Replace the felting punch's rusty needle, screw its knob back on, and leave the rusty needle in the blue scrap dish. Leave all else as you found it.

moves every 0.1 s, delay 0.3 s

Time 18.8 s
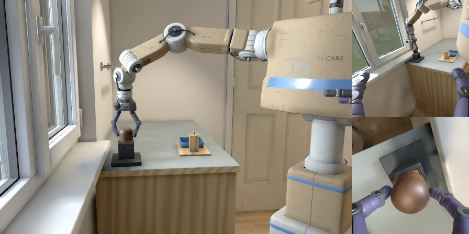C509 R448566556500600500404500528054t500464646i500534646e501470557 L596516429423507563563518575126t500575646i500426647e695536403

R501498500500457500500t500522494i500467489
R502497500500446500500t500522494i500466489
R502497500500446500500t500524493i500465488
R502497500500446500500
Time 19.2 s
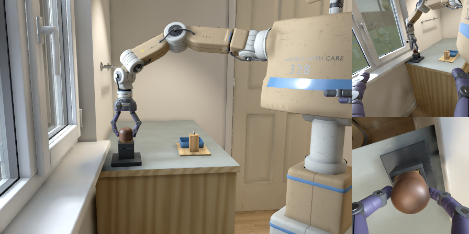C509 R448566556500600500400499502050t500467645i500532646e501469557 L595516429423507563563518575126t500575646i500426647e695536403

R502497500500445500500
R502498500500445500500
R502498500501444500500
R502498500500445500500
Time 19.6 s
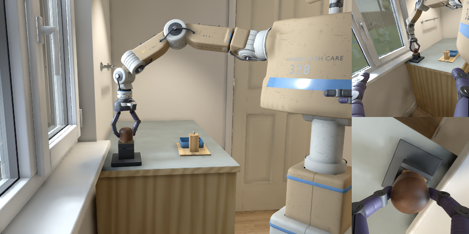C509 R448566556500600500428500431048t500467645i500532646e501466555 L595516429423507563563518575126t500575646i500426647e695536403

R502497500500445500500
R502498501500444500500
R502498500500446500500e499499487
R502498500500445500500
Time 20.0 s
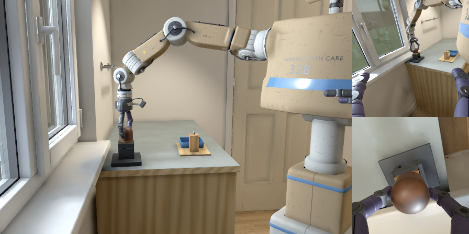C509 R448566556500600500500500400048t500467645i500532646e501464552 L595516429423507563563518575126t500575646i500426647e695536403

R502498501500444500500
R502498501500446500500e500502495
R502498501500445501500e500500500
R502498501500445500500
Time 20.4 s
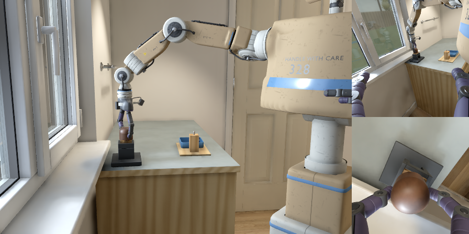C509 R448566556500600500572500430048t500467645i500532646e501464548 L595516429423507563563518575126t500575646i500426647e695536403

R502498501500445500500e500501499
R501498500500445500500
R501498500500444500500e501500500
R501498500500444501500
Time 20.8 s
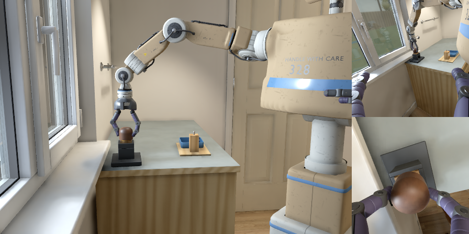C509 R448566556500600500600500502048t500467645i500532646e501464547 L596516429423507563563518575126t500575646i500426647e695536403

R502498500500445500500e501499500
R501498500500445500500
R501498500500446500500e501500500
R501497501500444501500
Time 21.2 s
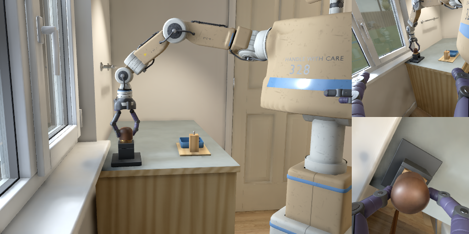C509 R448566556500600500567500574048t500467645i500532646e501464547 L596516429423507563563518575126t500575646i500426647e695536403

R501498500500444500500e501500499
R501498500500445500500
R501497500500446500500e500501499
R501498500500444500500
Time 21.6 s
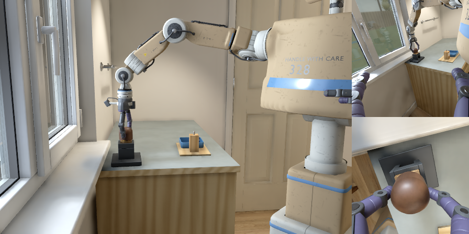C509 R448566556500600500494500600048t500467645i500532646e501464547 L596516429423507563563518575126t500575646i500426647e695536403

R502498500500445500500
R502498500500445500500e499503495
R502498500500449500500
R502498500500467500500
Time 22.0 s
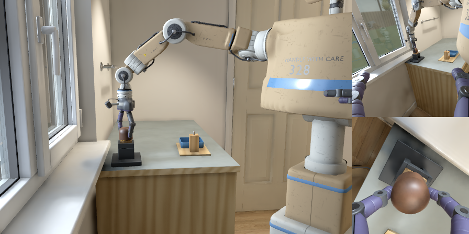C509 R448566556500600500424500565048t500467645i500532646e500465546 L596516429423507563563518575126t500575646i500426647e695536403

R502498500500487500500
hold
hold
Rt500518496i500473492
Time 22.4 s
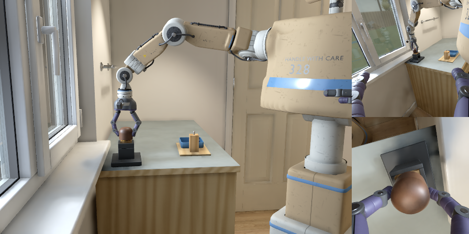C509 R448566556500600500401500512048t500467645i500532646e500465545 L595516429423507563563518575126t500575646i500426647e695536403

R502498500500501500500t500506499i500490498
R502498500500504500500t500499500i500501500
R502498500500509500500t500497500i500503500
R502498500500526500500t500495500i500504500
R501498499500544500500t500493500i500506500
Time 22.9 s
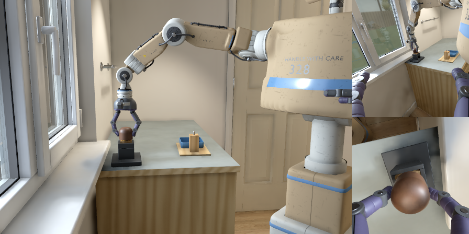C509 R448566556500600500401500513050t500467646i500533646e500465545 L595516429423507563563518575126t500575646i500426647e695536403

R501498500500553500500t500495500i500506500
R502498500500555501500t500498500i500504500
R502498500500555501500i500501500
R501498500500556500500
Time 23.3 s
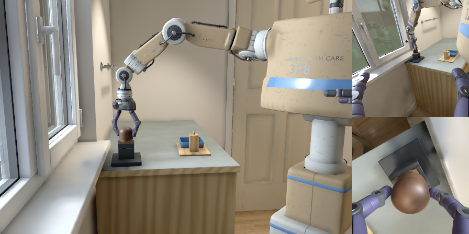C509 R448566556500600500416500555061t500461646i500538646e501464547 L596516429423507563563518575126t500575646i500426647e695536403

R502498500500555500500
R502498500500555500500
R501498500500555500500
R501498500500555500500
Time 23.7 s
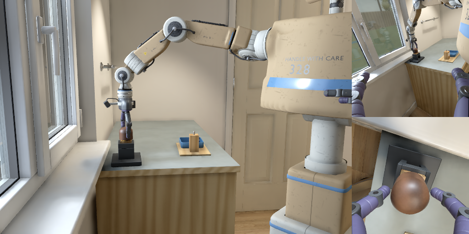C509 R448566556500600500481500598064t500460646i500540646e501464551 L596516429423507563563518575126t500575646i500426647e695536403

R502498500501554500500e500507507
R502498500501554500500
R502498500500555500500
R501498500500555500500
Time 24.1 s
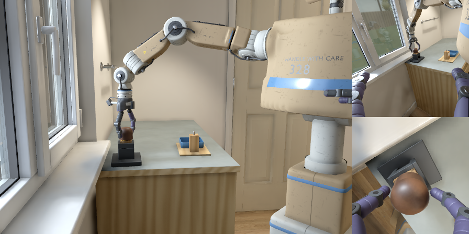C509 R448566556500600500557500582064t500460646i500540646e501465554 L595516429423507563563518575126t500575646i500426647e695536403

R501498500500554500500
R502498500500555500500
R502498500500556500500
R502498501501555500500e499504499
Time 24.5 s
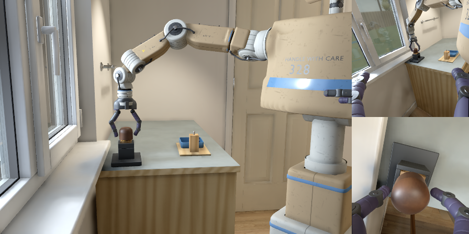C509 R448566556500600500599500517064t500460646i500540646e501468557 L596516429423507563563518575126t500575646i500426647e695536403

R502498500500554500500e500500498
R501498499500554500500
R501498499500555500500e499500497
R502498500500556500500
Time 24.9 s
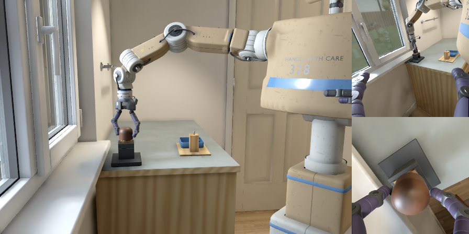C509 R448566556500600500580500440064t500460646i500540646e501469558 L595516429423507563563518575126t500575646i500426647e695536403

R502497500500555500500e499500498
R502498501500555500500
R501498500500555500500
R502499500500555500500
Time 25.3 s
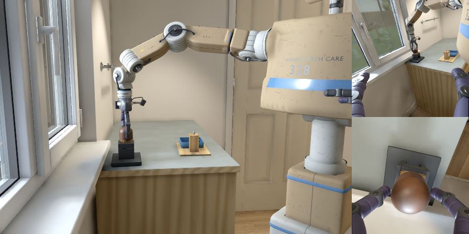C509 R448566556500600500514500401064t500460646i500540646e501470557 L596516429423507563563518575126t500575646i500426647e695536403

R502498499500556501500
R502498500500556501500
R501498500500555501500
R501498501500556500500
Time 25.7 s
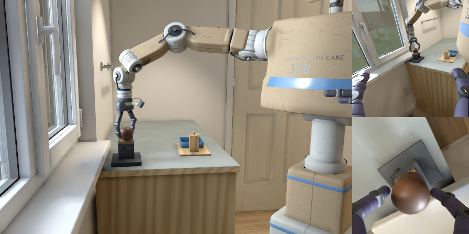C509 R448566556500600500438500421064t500460646i500540646e501470557 L595516429423507563563518575126t500575646i500426647e695536403

R502498500500556500500
R502498500499551501500
R502498500499532501500
R502498500500512500500
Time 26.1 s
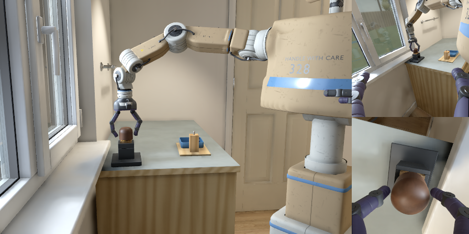C509 R448566556500600501401500490064t500460646i500540646e501470557 L596516429423507563563518575126t500575646i500426647e695536403

hold
hold
Rt500506500i500494500
R501498501t500502500i500498500
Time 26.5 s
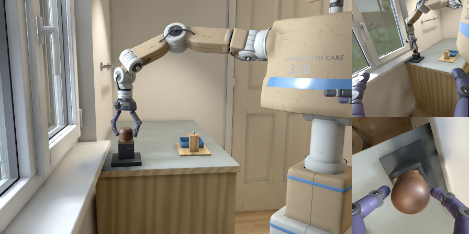C509 R448566556500600500404500528064t500460646i500540646e501470558 L596516429423507563563518575126t500575646i500426647e695536403

Rt500507500i500489499
R501497500500499500500t500504500i500496500
R502497499500497500500t500505500i500495500
R502498499500492500500t500505499i500493499
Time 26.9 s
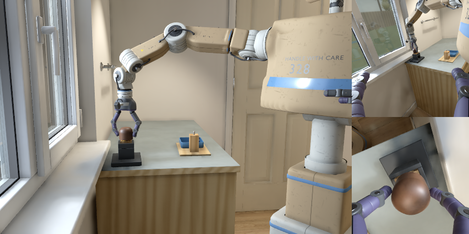C509 R448566556500600500404500528058t500463646i500537646e501470557 L596516429423507563563518575126t500575646i500426647e695536403

R502498500500474500500t500513497i500479495
R502498500500456500500t500521494i500467489
R502498500500447500500t500522494i500466488
R502497500500446500500t500523493i500465488
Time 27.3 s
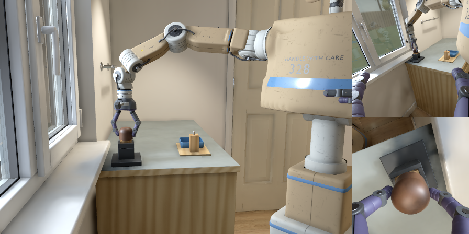C509 R448566556500600500402500519052t500466646i500534646e501469557 L595516429423507563563518575126t500575646i500426647e695536403

R502497500500445500500
R502498500500444500500
R502498500500445500500
R502497500500445500500
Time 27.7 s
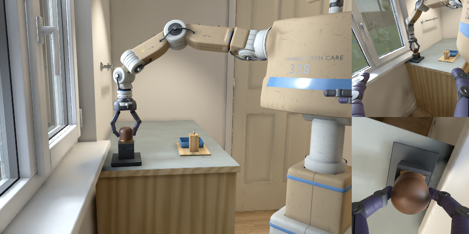C509 R448566556500600500416500446048t500468645i500532646e501466555 L595516429423507563563518575126t500575646i500426647e695536403

R502497500500445500500
R502498500500446500500
R502498500500445500500
R502498500500446500500
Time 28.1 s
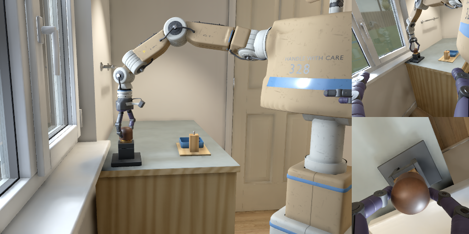C509 R448566556500600500480500402048t500467645i500532646e501464553 L595516429423507563563518575126t500575646i500426647e695536403

R502498501500445500500
R502498501500445500500e499502488
R502498500500445500500
R502498500500445500500e499503495
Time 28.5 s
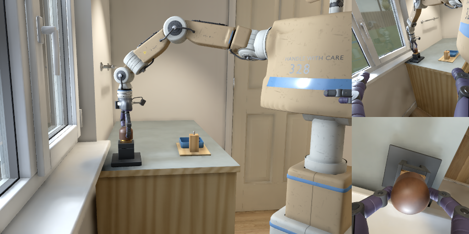C509 R448566556500600500556500417048t500467645i500532646e501463550 L595516429423507563563518575126t500575646i500426647e695536403

R502498501500445500500
R502498501500446500500e500501500
R502498500500444500500
R502498500500445500500e500500502
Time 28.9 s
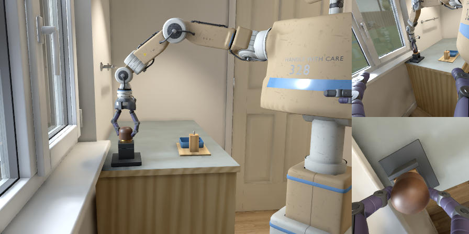C509 R448566556500600500598500483048t500467645i500532646e501464547 L595516429423507563563518575126t500575646i500426647e695536403

R502498500500445500500
R502497501500445500500e500500501
R501497501500445500500
R501498500500444500500e500502500
